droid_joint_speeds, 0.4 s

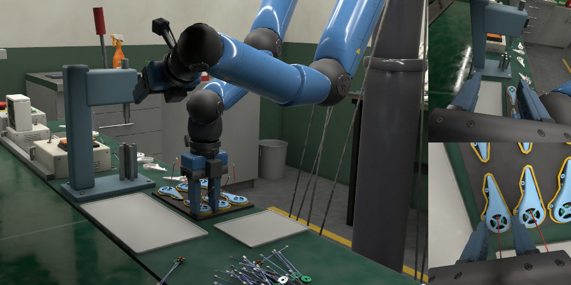R joints -45 37 39 0 -76 -63, 464 170 26, 0 -1 -100, -95 -32 0, 39. L joints 19 21 90 65 -105 106, 574 181 281, 20 -86 -46, -97 -23 1, 60. Torso joints 718. Base. Camera 740 1178 426, -28 -93 -24, -96 28 1

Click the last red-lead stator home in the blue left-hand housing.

[0.00, 0.01, -0.02, 0.00, 0.01, 0.00, 0.43, 0.00, 0.00, 0.00, 0.00, 0.00, 0.00, 0.36, 0.000, 0.000, 0.000, 0.000]
